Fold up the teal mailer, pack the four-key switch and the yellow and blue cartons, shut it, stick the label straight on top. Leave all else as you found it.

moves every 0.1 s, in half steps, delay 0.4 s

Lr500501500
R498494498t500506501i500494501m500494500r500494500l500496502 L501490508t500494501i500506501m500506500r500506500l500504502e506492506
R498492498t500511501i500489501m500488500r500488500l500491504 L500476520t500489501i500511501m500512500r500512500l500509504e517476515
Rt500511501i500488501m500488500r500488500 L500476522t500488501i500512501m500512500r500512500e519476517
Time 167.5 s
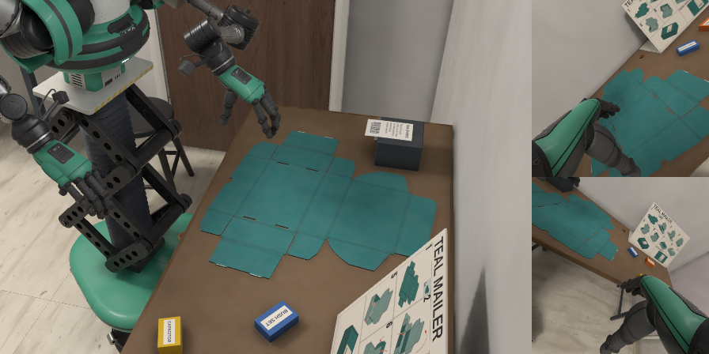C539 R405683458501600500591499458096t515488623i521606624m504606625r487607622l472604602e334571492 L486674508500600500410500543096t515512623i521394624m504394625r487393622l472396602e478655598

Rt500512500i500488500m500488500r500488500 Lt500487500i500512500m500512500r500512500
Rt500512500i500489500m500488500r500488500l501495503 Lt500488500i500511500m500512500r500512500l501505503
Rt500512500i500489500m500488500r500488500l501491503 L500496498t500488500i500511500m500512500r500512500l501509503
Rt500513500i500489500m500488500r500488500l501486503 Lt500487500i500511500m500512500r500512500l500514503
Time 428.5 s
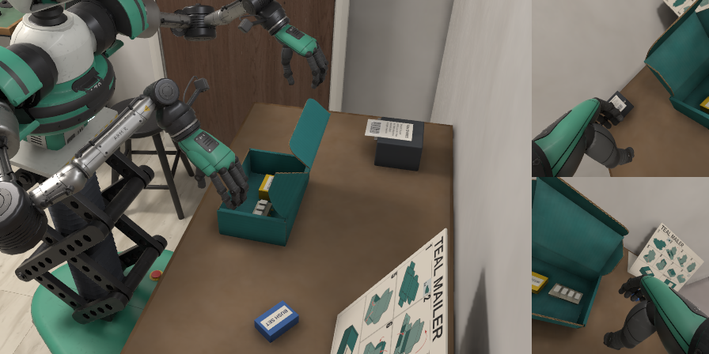C539 R475676450500600500586500449075t515502624i521591625m504591626r487591622l473593608e391652409 L519669551512599493414514549050t515486625i521420625m504420625r487420622l473418609e448664628

R561504411498520498500
R559506411498520498500e529492512
R558508413498520498500e533490515
R554514420498518498500e535492517
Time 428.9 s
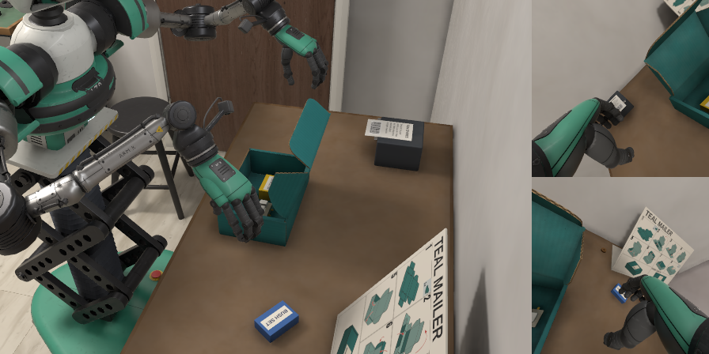C539 R485677430499600500578501437075t515502624i521591625m504591626r487591622l473593608e392651410 L519670551512599493414514549050t515486625i521420625m504420625r487420622l473418609e448664628

R543536438498514498500e529506518
R529562460498510498500e515520513 L500500500
R513584481e501530508
R504594496e492534507
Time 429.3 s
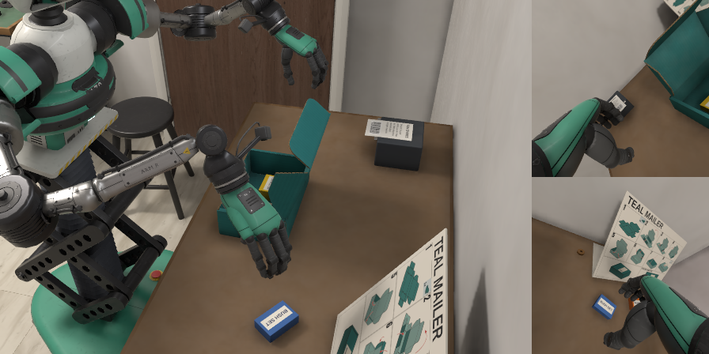C539 R498679411499600501568501427075t515502624i521591625m504591626r487591622l473593608e399649413 L519669551512599493414514549050t515486625i521420625m504420625r487420622l473418609e448664628

R500562502
hold
R500500502
hold
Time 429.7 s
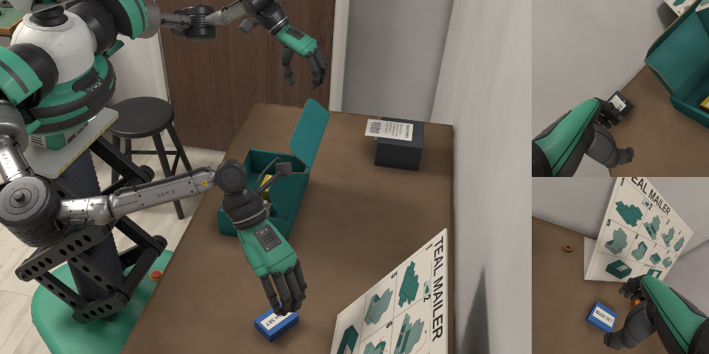C539 R501695405499600500564501423075t515502624i521591625m504591626r487591622l473593608e401655415 L520670551512599493414514549050t515486625i521420625m504420625r487420622l473418609e448664627

R500504500
R500516500
R500530498
R498538498
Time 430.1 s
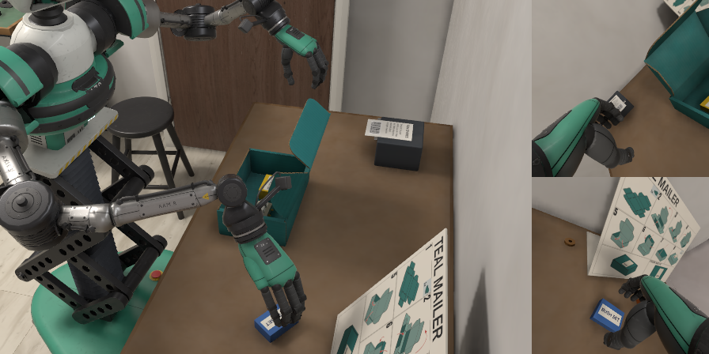C539 R501698406500600500564500424075t515502624i521591625m504591626r487591622l473593608e400656416 L519670551512599493414514549050t515486625i521420625m504420625r487420622l473418609e448664628

R498538498
R500536498
R500536498
R500522500
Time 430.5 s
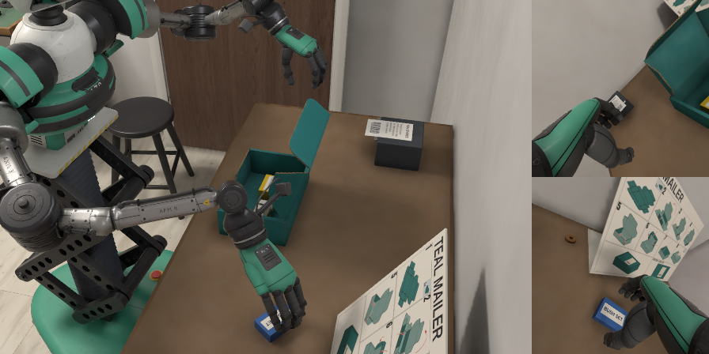C539 R501704405500600500564500423075t515502624i521591625m504591626r487591622l473593608e400658416 L519670551512599493414514549050t515486625i521420625m504420625r487420622l473418609e448664628

hold
hold
Rt500503500i500497500m500497500r500498500l500494502
Rt500509500i500492500m500492500r500492500l500488502
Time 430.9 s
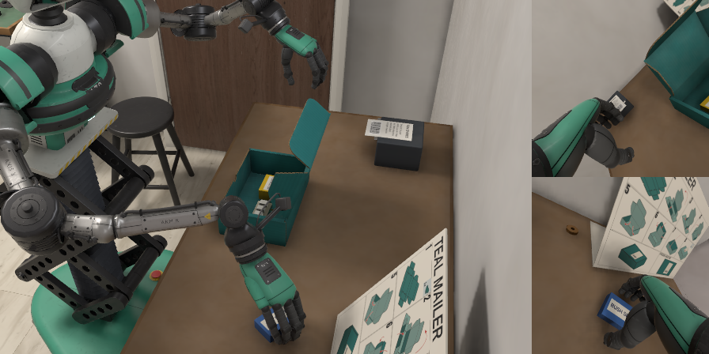C539 R502711405500600500564500423075t515502624i521591625m504591626r487591622l473593608e400661417 L519670551512599493414514549050t515486625i521420625m504420625r487420622l473418609e448664628

Rt500512500i500488500m500488500r500488500l500485501
Rt500512500i500488500m500488500r500488500l500489500
Rt500511500i500488500m500488500r500488500l500492499
Rt500509500i500495500m500494500r500495500l500496500
Rt500502500i500495500m500495500r500495500
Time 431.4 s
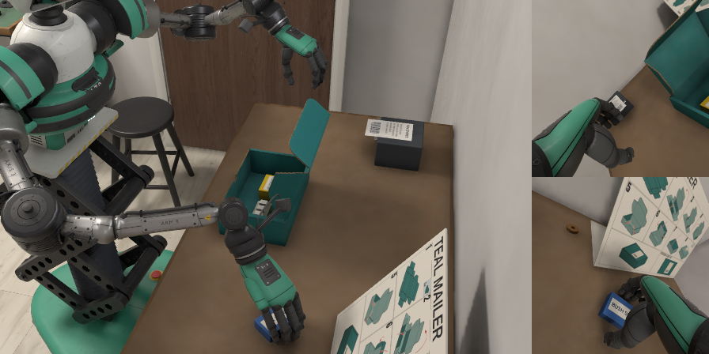C539 R501711405500600500564500423064t515507624i521586625m504586626r487587622l473584610e400661417 L519670551512599493414514549050t515486625i521420625m504420625r487420622l473418609e448664628

Rt500504499i500498499m500499499r500499500l500498500
Rt501510498i500494499m500497499r500498499
Rt501517497i500493499m500497499r500498499
R500500500m500496499
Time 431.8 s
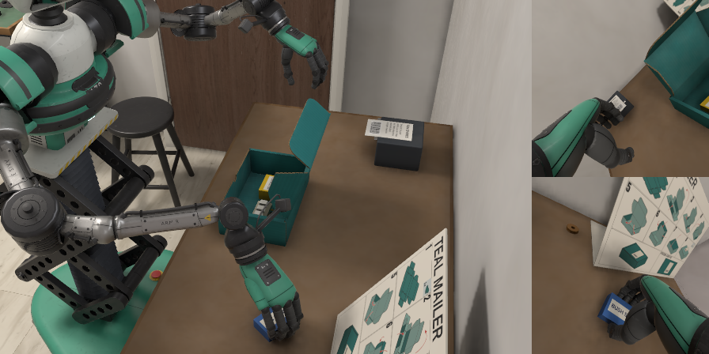C539 R501711405500600500564500423043t515517625i521575626m504575626r487575622l473574609e400661417 L519670551512599493414514549050t515486625i521420625m504420625r487420622l473418609e448664628

Rt500518497i500490499m500494499l500497500
Rt500517497i500489498m500493498
hold
hold
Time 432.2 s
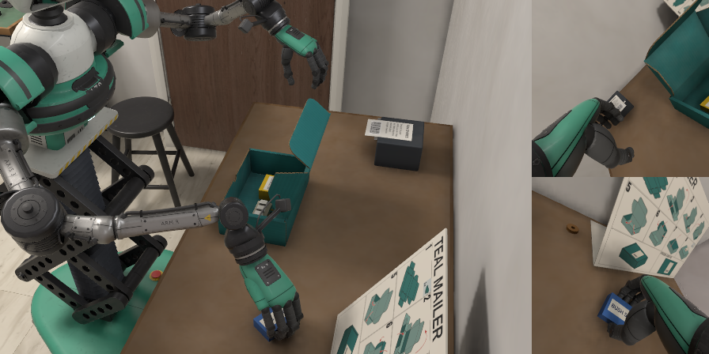C539 R502711405500600500564500423042t516518624i521574625m504575625r487574621l473573609e400661417 L519670551512599493414514549050t515486625i521420625m504420625r487420622l473418609e448664628

R500472500
R500442500
R500422500
R498418500e503466490
R496410502
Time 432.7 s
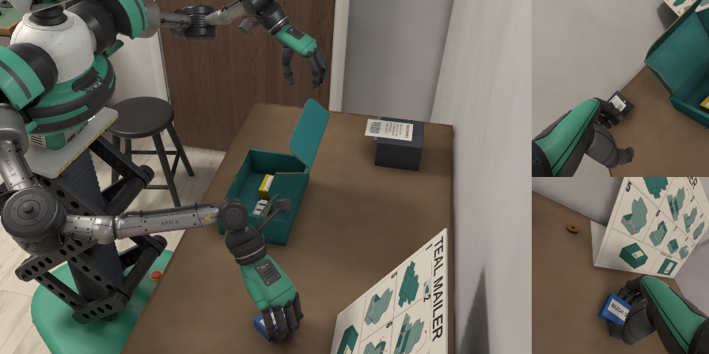C539 R501710405500600500564500423041t515518624i521574625m503574625r487574621l473570609e400660417 L519670551512599493414514549050t515486625i521420625m504420625r487420622l473418609e448664628

R493410511500498500500
R477430536500492500500
R458454559500486502500
R446472574500482502500
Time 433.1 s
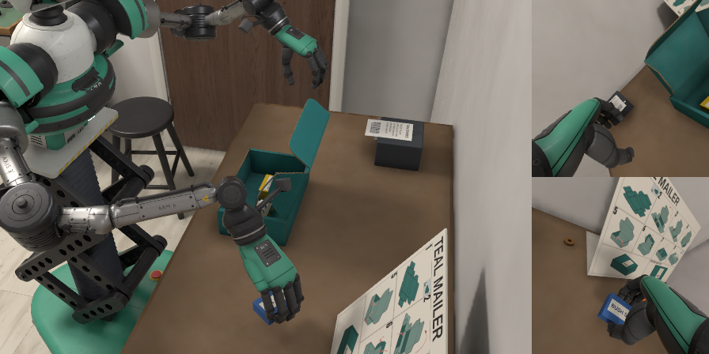C539 R501694405500600500564500423041t515518624i521574625m503574625r487574621l473570609e400654415 L519670551512599493414514549050t515486625i521420625m504420625r487420622l473418609e448664628

R440482585502480500500
R439488589502480502500e465496483
R439488589502480502500
R439488589502480502500
